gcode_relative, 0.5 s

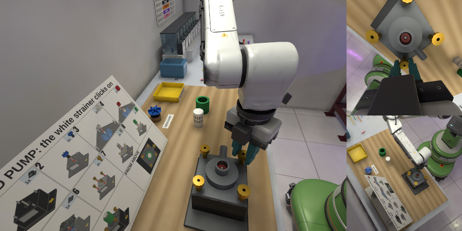R 613 154 138, 0 0 -100, 80 -60 0, 25. Base. Camera 691 446 494, 23 -74 -63, -97 -21 -10

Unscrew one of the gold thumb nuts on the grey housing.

G91 G1 X0.5 Y0.2 Z0.5 A0.0 B0.0 C0.0 S39.8
